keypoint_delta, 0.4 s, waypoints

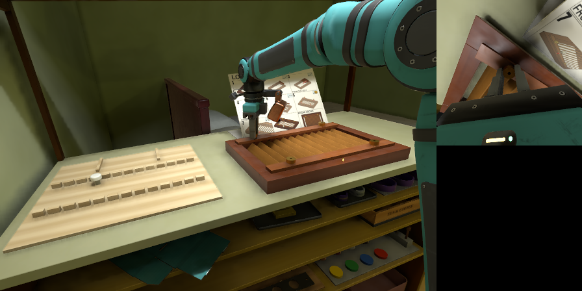R 113 279 799, 0 100 0, 40 -1 91, 24. Base. Camera 346, -2 37 93, 100 7 0

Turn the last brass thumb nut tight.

R500499501491501488506501506 B500500500
